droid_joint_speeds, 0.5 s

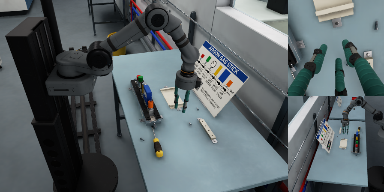R joints 21 -26 49 98 -10 41 39, 593 -16 64, -3 0 -100, 70 72 -2, 41. Torso joints 816. Base. Camera 406 -991 846, -1 81 -59, 100 1 0

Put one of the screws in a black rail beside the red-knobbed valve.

[-0.28, 0.33, 0.17, -0.35, -0.04, 0.18, 1.65, 0.68, 0.000, 0.000, 0.000, 0.000]
